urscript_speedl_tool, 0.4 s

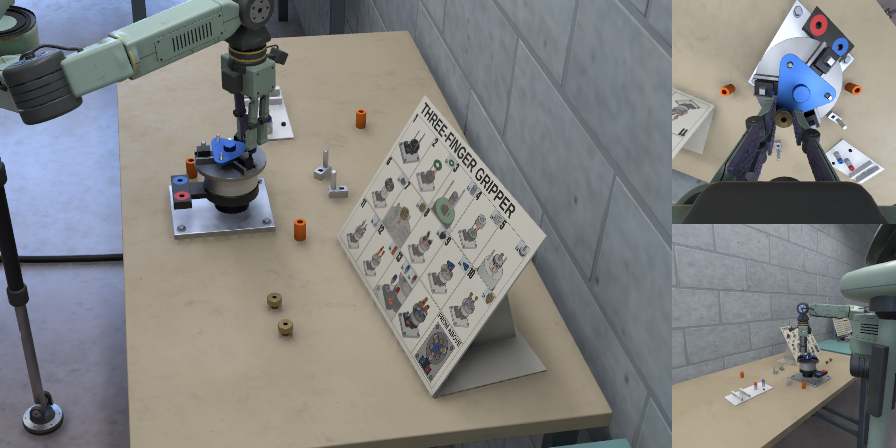R -127 980 1646, 0 100 0, -73 0 69, 22. Base. Camera 1139, 1 58 81, 100 -3 0

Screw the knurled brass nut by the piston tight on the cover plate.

speedl(in_tool([0.000, 0.001, 0.000, 0.00, 0.00, 2.20]), a=5)
rq_move(224)
set_base([0.000, 0.000, 0.000])
